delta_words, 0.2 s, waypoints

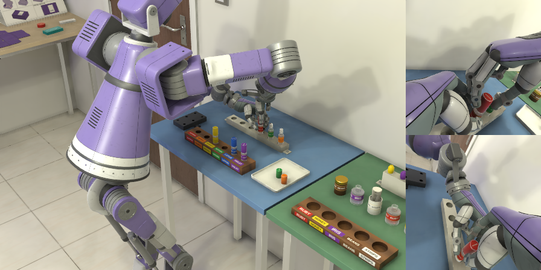R 187 960 1734, 0 100 -1, 3 1 100, 20, tips 15 29 124, 24 64 125, 6 64 125, -10 41 59. L 187 998 1742, 24 53 -81, -96 0 -29, 14, tips 15 -31 124, 23 -60 125, 6 -60 125, -10 -43 56. Base. Camera 1868, -2 51 86, 100 3 0

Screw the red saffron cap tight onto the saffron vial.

R ccw 11t500500500i500499499m500500500r500500500 L right 0 tipaway 0 close 13t501489497i499507497m500506498r500501500 B499500500
